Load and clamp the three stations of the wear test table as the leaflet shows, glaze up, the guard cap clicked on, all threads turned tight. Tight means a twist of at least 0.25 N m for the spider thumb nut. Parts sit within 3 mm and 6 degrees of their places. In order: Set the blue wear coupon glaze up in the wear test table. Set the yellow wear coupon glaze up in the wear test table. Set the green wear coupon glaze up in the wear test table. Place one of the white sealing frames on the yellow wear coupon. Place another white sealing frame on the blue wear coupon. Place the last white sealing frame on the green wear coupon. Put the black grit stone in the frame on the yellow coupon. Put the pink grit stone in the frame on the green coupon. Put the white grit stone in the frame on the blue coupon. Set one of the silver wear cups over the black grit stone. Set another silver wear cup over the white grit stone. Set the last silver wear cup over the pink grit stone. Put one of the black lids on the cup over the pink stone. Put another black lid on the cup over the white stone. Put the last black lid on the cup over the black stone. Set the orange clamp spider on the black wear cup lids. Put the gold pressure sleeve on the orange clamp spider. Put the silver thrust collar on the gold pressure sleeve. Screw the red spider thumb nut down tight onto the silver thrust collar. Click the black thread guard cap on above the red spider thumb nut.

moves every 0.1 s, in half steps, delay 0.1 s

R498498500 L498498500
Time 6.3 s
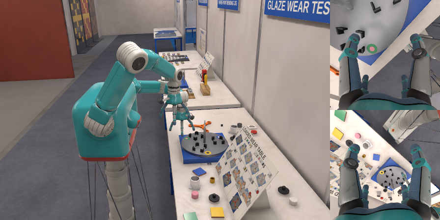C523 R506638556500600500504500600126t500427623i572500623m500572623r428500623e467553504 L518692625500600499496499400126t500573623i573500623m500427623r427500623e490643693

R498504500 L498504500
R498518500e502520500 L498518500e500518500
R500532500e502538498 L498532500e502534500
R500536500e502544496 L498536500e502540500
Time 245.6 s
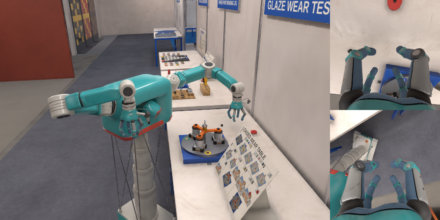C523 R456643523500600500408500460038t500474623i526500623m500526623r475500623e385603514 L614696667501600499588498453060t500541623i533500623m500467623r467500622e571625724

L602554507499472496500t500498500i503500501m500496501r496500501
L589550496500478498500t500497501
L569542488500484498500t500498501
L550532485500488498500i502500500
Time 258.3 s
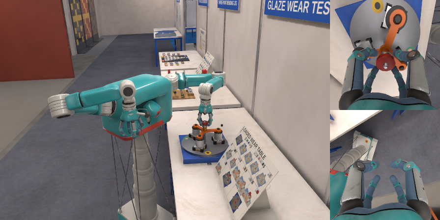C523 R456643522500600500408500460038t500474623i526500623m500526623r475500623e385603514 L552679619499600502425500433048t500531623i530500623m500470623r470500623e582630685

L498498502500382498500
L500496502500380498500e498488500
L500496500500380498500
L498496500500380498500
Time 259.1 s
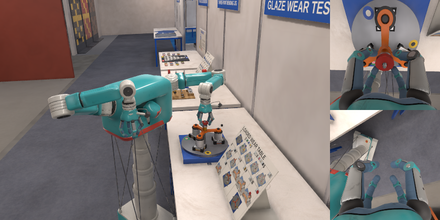C523 R456643522500600500408500460038t500474623i526500623m500526623r475500623e385604514 L552678620500600501581501442048t500531623i530500623m500470623r470500623e582627685

L500496502500382498500e498486500
L498496500500382498500
L498496500500380498500
L498496500500388498500t500496500i496500500m500504500r504500500
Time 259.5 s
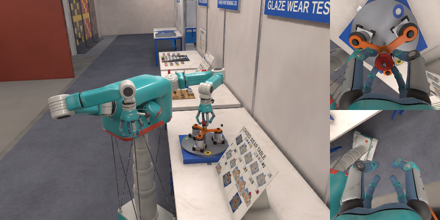C523 R456643522500600500408500460038t500474623i526500623m500526623r475500623e386604514 L552678620500600501596500527048t500531623i530500623m500470623r470500623e582625685

L500496502500430498500i495500500m500505500r505500500
Lt500495500i495500500m500505500
L498498500500496500500t500495500i495500500m500505500r505500500
Lt500498500i496500499m500504499r503500499
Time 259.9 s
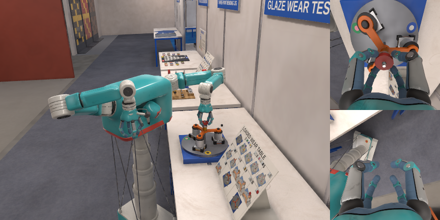C523 R456643522500600500408500460038t500474623i526500623m500526623r475500623e386604514 L552678620500600501569499572041t500527623i527500623m500473623r473500623e582624685

Lt500493497i487500495m500513495r511500496
Lt500488494i480500490m500520490r518500491
Lt500488494i479500490m500521490r519500491
L500496500500508500500i480500491m500520491r518500492
L500496502500550500500
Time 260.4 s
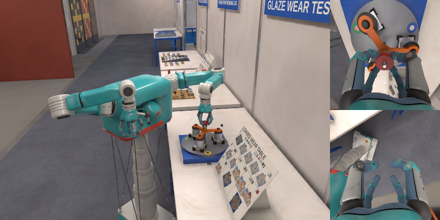C523 R456643522500600500408500460038t500474623i526500623m500526623r475500623e386604514 L552678620500600501569499573035t500524622i525500623m500475623r477500622e582624685

L500496502500594502500
L500496502500616502500t500488495i479500491m500521491r519500492
L500496502500620502500t500486494i476500489m500524489r521500490
L500496502500620502500t500484493i474500487m500526487r524500488e500500498
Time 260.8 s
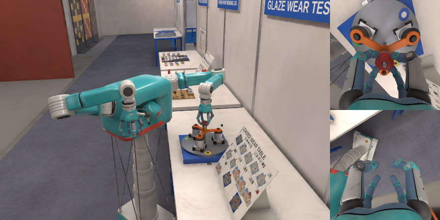C523 R456643522500600500408500460038t500474623i526500623m500526623r475500623e386604514 L552678619499600501597500522035t500524622i525500623m500475623r477500622e582626685

L500496502500620502500t500483492i473500486m500528485r525500487
L500496502500620502500
L500496502500620502500
L500496502500620502500
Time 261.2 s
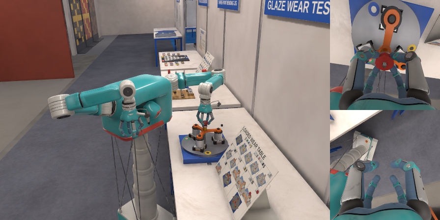C523 R456643522500600500408500460038t500474623i526500623m500526623r475500623e386604514 L552678619499600502578501438035t500523622i525500622m500475623r476500622e582627685

L502496502500620502500
L502496502500620502500
L502496502500620502500
L502496502500620502500e500500502
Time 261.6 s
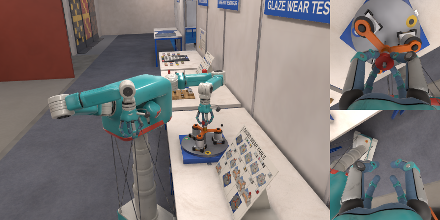C523 R456643522500600500408500460038t500474623i526500623m500526623r475500623e386604514 L552679619500600501501501400035t500523622i524500622m500475623r476500622e582629685

L502496502500620502500
L502496502500620502500
L502496502500620502500
L504496499500622502500
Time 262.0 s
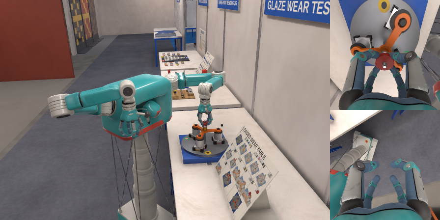C523 R456643522500600500408500460038t500474623i526500623m500526623r475500623e385603514 L552679620500600501423500437034t500523622i524500622m500476623r476500622e582629685

L502496500500620502500
L502496500500618502500
L502496500500620502500
L502496500500622502500e499498496
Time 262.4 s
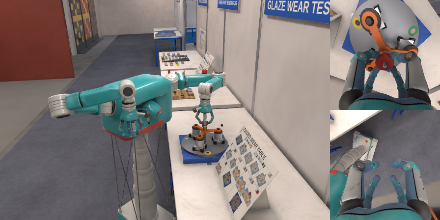C523 R456643523500600500408500460038t500474623i526500623m500526623r475500623e385603514 L552679620499600501402499521034t500524622i524500622m500476623r476500622e582631685

L502496500500620502500
L502496500500620502500
L502496500500620500500
L502496500500620500500
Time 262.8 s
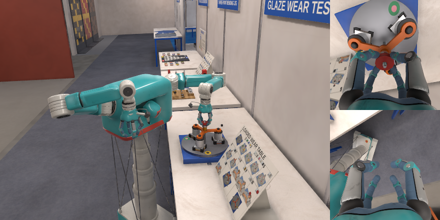C523 R456643522500600500408500460038t500474623i526500623m500526623r475500623e385603514 L552679620499600502456498590034t500524622i525500622m500476623r477500622e582632685

L500496500500612502500
L500496500500570502500
L500496500500526500500t500486493i477500488m500524488r522500489
Lt500488495i480500491m500520491r519500492
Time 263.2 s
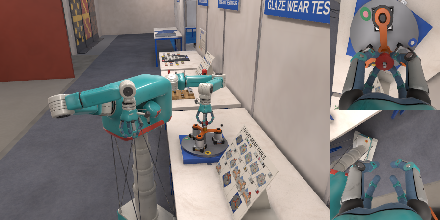C523 R456643522500600500408500460038t500474623i526500623m500526623r475500623e385603514 L552679620499600501528499596034t500524622i525500622m500476623r477500622e582633685

Lt500486494i477500489m500523489r521500490
Lt500488495i481500492m500519492r517500492
Lt500496499i493500498m500507498r506500498
Lt500501500i501500500m500499500r499500500
Lt500502500i502500500m500498500r498500500
Lt500503500i503500500m500497500r497500500
hold
Lr498500500
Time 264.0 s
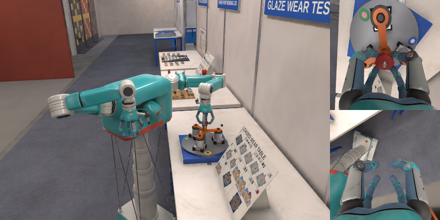C523 R456643522500600500408500460038t500474623i526500623m500526623r475500623e385603514 L552678619500600501530499595041t500527623i528500623m500472623r474500622e582633684

Lt500501500i501500500m500498500r498500500
Lt500502500i501500500m500498500r497500500
Li501500500
L498498500500492500500t500502500i501500500
L498498500500450498500m500499500r499500501
L500498502500406498500
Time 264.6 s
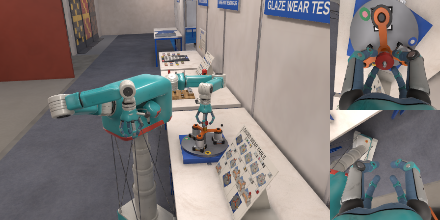C523 R456643522500600500408500460038t500474623i526500623m500526623r475500623e385603514 L552679619500600501523499597047t500530623i530500623m500470623r470500622e582633684

L500498502500386498500e501490504
L498498502500380498500
L498496500500380498500
L498496500500380498500
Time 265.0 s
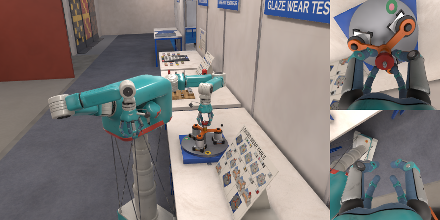C523 R456643522500600500408500460038t500474623i526500623m500526623r475500623e386604514 L552679620500600502442498582048t500530623i530500623m500469623r470500623e582632685

L500498500500380498500
L500498502500380498500
L498498502500380498500
L498498500499382496500
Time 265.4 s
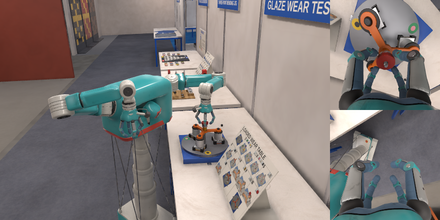C523 R456643522500600500408500460038t500474623i526500623m500526623r475500623e386604514 L552679620499600502400499505048t500530623i530500623m500469623r470500623e582631685

L498496500499382496500e500490500
L498496500500380498500
L498498500500380498500
L498500502500382498500
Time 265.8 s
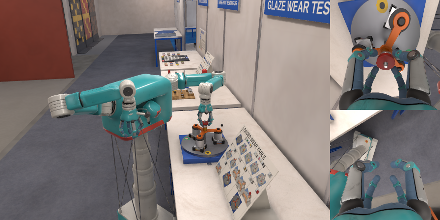C523 R456643522500600500408500460038t500474623i526500623m500526623r475500623e385603514 L552679619499600502433501425048t500530623i530500623m500469623r470500623e582629685

L500496500500382498500e500492502
Re500500500 L500496500500380498500
L498498502499380496500e498490498
Re500506500 L498498502502380498500
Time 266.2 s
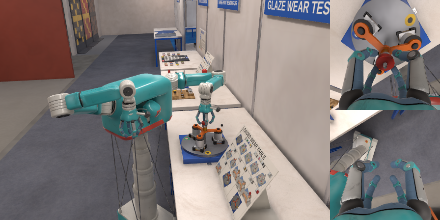C523 R456643522500600500408500460038t500474623i526500623m500526623r475500623e385603514 L552679619499600501517501401048t500530623i530500623m500469623r470500623e582628685

L498494500500380498500
L498496500499380496500
L498500502500382498500
L500498500500382498500
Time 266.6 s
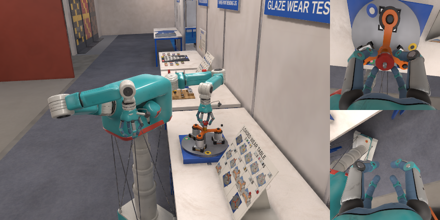C523 R456643523500600500408500460038t500474623i526500623m500526623r475500623e385603514 L552678620500600501587501451048t500530623i530500623m500469623r470500623e582626685

L500498500500380498500
L498498500500380498500
L498498502500380498500
L498496502502390498500t500497501i496500500m500504500r505500500
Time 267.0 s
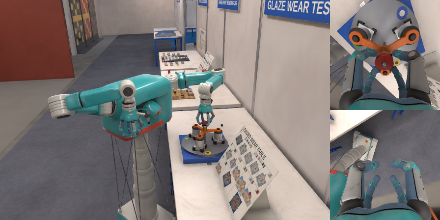C523 R456643522500600500408500460038t500474623i526500623m500526623r475500623e385604514 L552679619499600501592500538048t500530623i530500623m500469623r470500623e582625685

L498496500502432498500t500496501i495500500m500505500r506500500
L500498500500474500500t500496500i495500500m500505500r506500500
Lt500495500i495500500m500505500
Lt500495498i493500497m500507497r507500497
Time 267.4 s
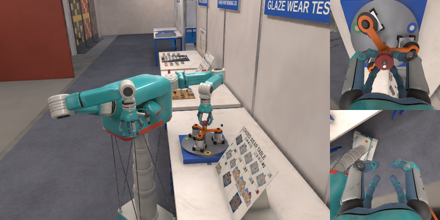C523 R456643522500600500408500460038t500474623i526500623m500526623r475500623e385604514 L552679619499600502568499573040t500526623i527500623m500473623r475500624e582625685

Lt500489495i483500493m500517493r517500492
L498498500500510500500t500487494i479500490m500521490r520500490
L498496500500550500500m500520491
L498496502500594500500
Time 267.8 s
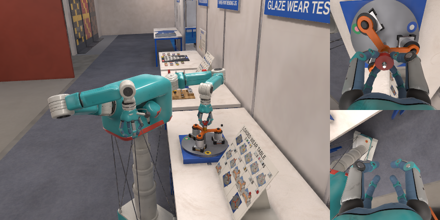C523 R456643522500600500408500460038t500474623i526500623m500526623r475500623e385604514 L552679619499600502574499567035t500524622i525500623m500475622r477500622e582625685

L500496502500616502500e500500502
L500496502500620502500
L500496502500618502500t500486494i478500490m500522490r521500490
L500496502500620502500t500485493i475500488m500525488r524500488
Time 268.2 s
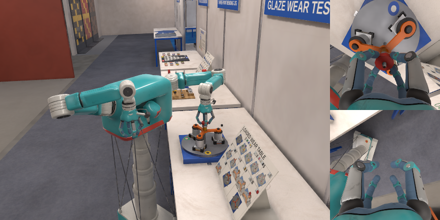C523 R456643522500600500408500460038t500474623i526500623m500526623r475500623e385604514 L552679619500600502599500489035t500524622i525500622m500475623r476500622e582626685

L500496502500620502500t500483492i473500486m500527486r527500486
L501496504500620502500
L501496504501618504500
L502496502501620504500
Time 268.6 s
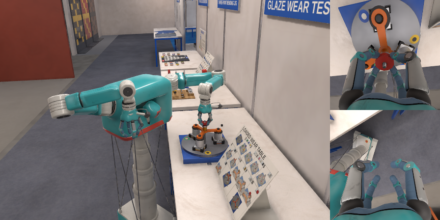C523 R456643522500600500408500460038t500474623i526500623m500526623r475500623e385604514 L552679619500600501554501416035t500523622i525500622m500475622r476500622e582628685

L502496502500620502500e500498502
L502496502500620502500
L502496502500618502500
L502496502500620502500
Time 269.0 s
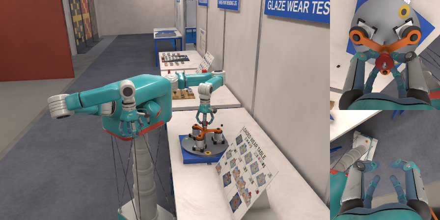C523 R456643522500600500408500460038t500474623i526500623m500526623r475500623e385604514 L552679619499600502467501406035t500523622i525500622m500475622r476500623e582628685

L504496501500620502500
L504496501500620502500
L504496501500620502500
L504496499500620502500
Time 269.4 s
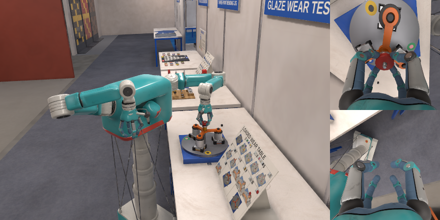C523 R456643522500600500408500460038t500474623i526500623m500526623r475500623e385604514 L552679620499600501406500467035t500524622i525500622m500475622r476500623e582630685

L504496499500618502500
L502496500500618502500e499498496
L502496500500620502500
L502496500500620502500
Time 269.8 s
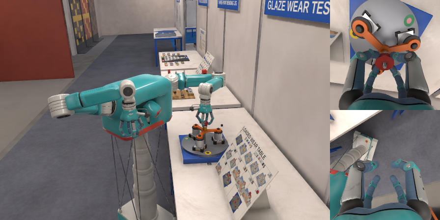C523 R456643523500600500408500460038t500474623i526500623m500526623r475500623e385603514 L552679620499600502415498552035t500524622i525500622m500475622r477500623e582631685

L502496500500620500500
L502496500500620500500
L502496500500620502500
L500496500500612502500
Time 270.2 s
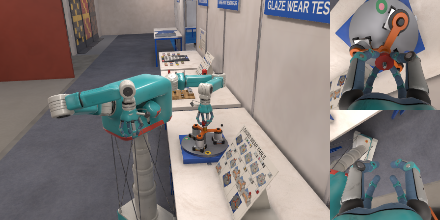C523 R456643522500600500408500460038t500474623i526500623m500526623r475500623e385603514 L552679620500600501488498599035t500524622i525500622m500475622r477500623e582632685

L500496500500570502500
Lt500485493i477500489m500523489r523500488
Lt500488495i481500492m500519492r518500491
L500496500500500498500
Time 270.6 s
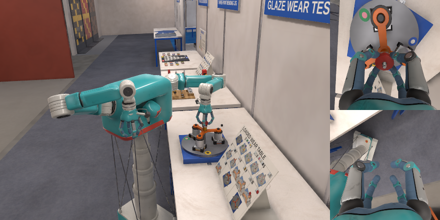C523 R456643522500600500408500460038t500474623i526500623m500526623r475500623e385603514 L552679620499600502530499595035t500524622i525500622m500475622r477500623e582633685

hold
Lt500487494i479500491m500520491r520500491
Lt500489495i483500493m500517493r516500493
Lt500496499i494500498m500506498r506500498
Lt500501500i501500500m500499500r499500500
Lt500502500i502500500m500498500r498500500
Lt500503500i503500500m500497500r497500500
Lt500503500i503500500m500497500r497500500
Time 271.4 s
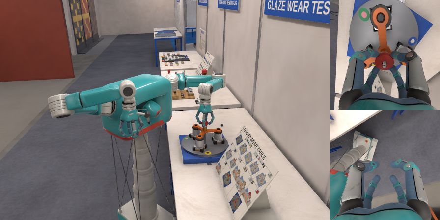C523 R456643522500600500408500460038t500474623i526500623m500526623r475500623e385603514 L552679620500600501530499595040t500526623i528500623m500473623r475500623e582633684

Lm500498500
Li501500500r497500500
L498498500500492500500t500501500m500499500r497500500
L498498500500450500500t500502500m500499500
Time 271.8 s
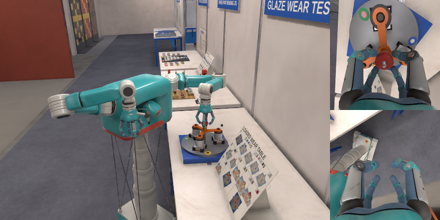C523 R456643522500600500408500460038t500474623i526500623m500526623r475500623e385603514 L552679619500600501529499596045t500529623i530500623m500471623r472500623e582633684

L498498502500406498500m500499500
L498498502500386498500e501492504
L498496502500382498500
L498496500500380498500
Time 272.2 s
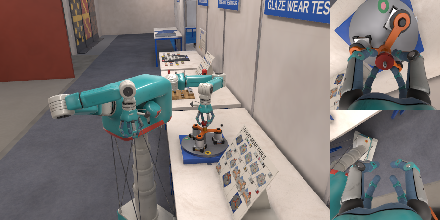C523 R456643522500600500408500460038t500474623i526500623m500526623r475500623e385604514 L552679620500600502462498592047t500531623i530500623m500470623r470500623e582632684

L500498500500380498500
L500498500500380498500
L498498502500380498500e500488500
L498498502499380496500
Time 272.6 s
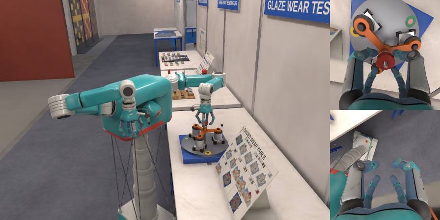C523 R456643522500600500408500460038t500474623i526500623m500526623r475500623e386604514 L552679619499600502404499528047t500531623i530500623m500470623r470500623e582632684

L498496500499382496500
L498498500500382498500
L500498500500380498500
L500498502500380498500
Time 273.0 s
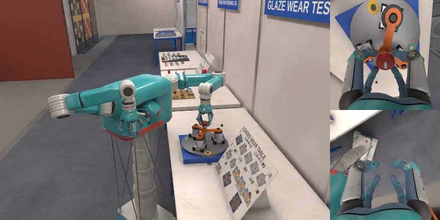C523 R456643522500600500408500460038t500474623i526500623m500526623r475500623e385604514 L552679619499600502418501442047t500531623i530500623m500470623r470500623e582630685

L498496502500382498500
L498496500500380498500
L498496500499380496500e500490502
L498498500499380496500
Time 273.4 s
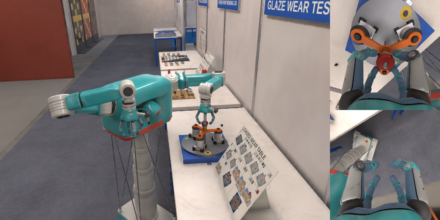C523 R456643522500600500408500460038t500474623i526500623m500526623r475500623e385604514 L552679619499600501494501400047t500531623i530500623m500470623r470500623e582629685

L498498502500380498500
L498498502500380498500
L500498500500382498500e500492502
L500498500500382498500
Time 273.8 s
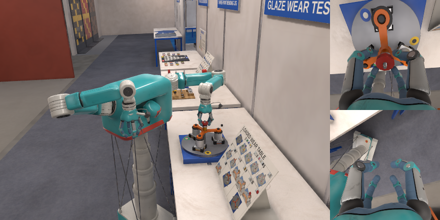C523 R456643522500600500408500460038t500474623i526500623m500526623r475500623e385603514 L552679620500600501574501433047t500531623i530500623m500470623r470500623e582628685

L500496500502380498500
L498498502502380498500
L498498502500380498500e498490502
L498498500499382496500
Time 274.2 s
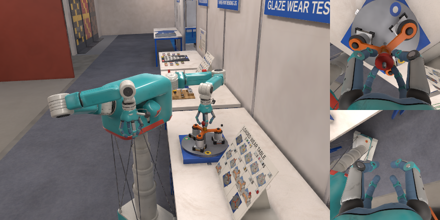C523 R456643522500600500408500460038t500474623i526500623m500526623r475500623e385603514 L552679620499600502599500516047t500531623i530500623m500470623r470500623e582627685

L498496500500388498500t500496500i496500500m500504500r504500500
L498496500500430498500r505500500
L500498502500476500500t500496500i495500500m500505500
L498498500500496500500t500496500i495500500m500505500r505500500
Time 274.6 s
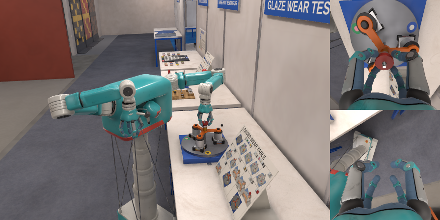C523 R456643522500600500408500460038t500474623i526500623m500526623r475500623e385604514 L552679620500600502569499572041t500527623i528500623m500472623r473500623e582625685

Lt500498500i496500499m500504499r503500499
Lt500493497i487500495m500513495r512500495
Lt500487494i480500491m500520491r519500491
Li480500491r519500491
L500496502500508500500t500486494i478500490m500522490r521500491
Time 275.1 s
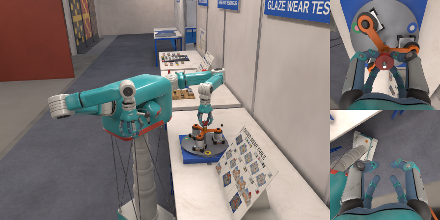C523 R456643522500600500408500460038t500474623i526500623m500526623r475500623e385604514 L552679620500600502569499573036t500524622i526500623m500475623r476500622e582625685

L500496502500550500500t500485493i475500488m500524488r523500489
L500496500500594502500t500489495i481500491m500519491r518500492
L500496502500614502500t500487494i478500490m500522490r520500490
L500496502500620502500t500489495i480500491m500519491r518500492
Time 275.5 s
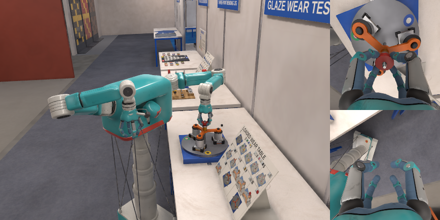C523 R456643522500600500408500460038t500474623i526500623m500526623r475500623e385604514 L552679619500600502590500544035t500524622i525500623m500475622r476500622e582626685

L500496502500620502500t500488495m500520491r519500492e500502500
L500496502500620502500t500486494i477500489m500523489r522500490
L500496502500620502500t500484493i474500487m500526487r524500488
L500496502500620502500t500483492i473500486m500527486r526500486
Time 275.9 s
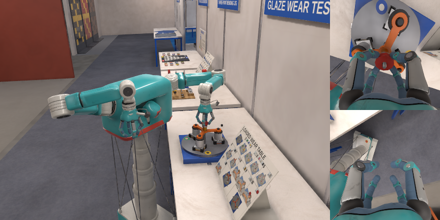C523 R456643522500600500408500460038t500474623i526500623m500526623r475500623e385604514 L552679619500600501590501457035t500524622i525500622m500475622r476500622e582627685

L502496502500618502500
L502496502500620502500
L502496502500620502500e501500504
L502496502500620502500
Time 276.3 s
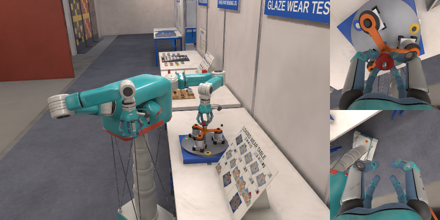C523 R456643522500600500408500460038t500474623i526500623m500526623r475500623e385604514 L552679619500600501523501403035t500524622i524500622m500475622r476500622e582629685

L502496502500618502500
L502496502500620502500
L502496502500620502500
L502496502502620502500
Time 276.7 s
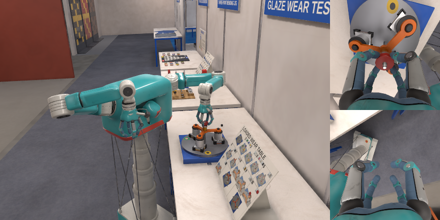C523 R456643522500600500408500460038t500474623i526500623m500526623r475500623e385604514 L552679620499600501438500422035t500524622i524500622m500475622r476500622e582630685

L502496500502620502500
L502496500500620502500
L502496500500620502500e502496500
L502496500500620502500
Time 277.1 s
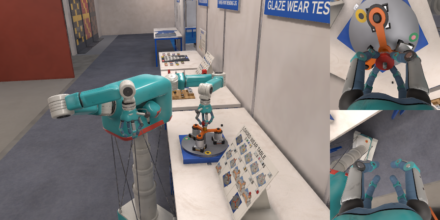C523 R456643522500600500408500460038t500474623i526500623m500526623r475500623e385604514 L552679620499600502400499500035t500524622i524500622m500475622r476500622e582631685

L502496500500620502500
L502496500500618502500
L502496500500620502500
L502496500500620502500
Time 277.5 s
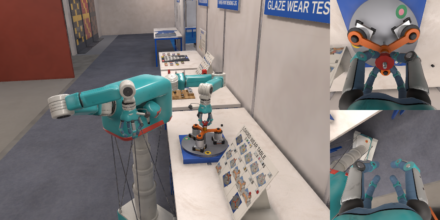C523 R456643522500600500408500460038t500474623i526500623m500526623r475500623e385604514 L552679620499600502437498578035t500524622i525500622m500475622r476500622e582632685

L502496500500620502500
L500496500500612502500
L500496500500570500500
hold
